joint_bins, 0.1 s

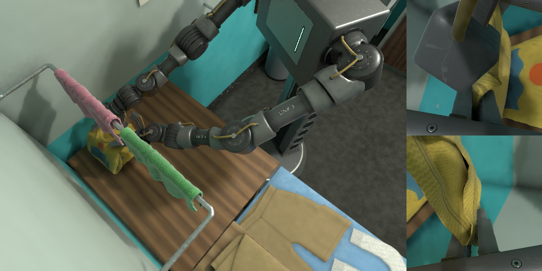R joints 56 -9 -25 22 8 -23 -82, 856 -103 912, 84 4 -54, 51 24 82, 9. L joints 59 3 -83 43 1 -21 7, 805 0 912, 84 -34 -42, -51 -24 -82, 7. Torso joints 816. Base. Camera 635 570 1882, -15 -43 -89, -93 37 -2

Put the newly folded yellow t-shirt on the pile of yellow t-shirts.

122 130 128 140 130 122 125 10 126 129 127 132 130 125 127 0 128 128 128 128
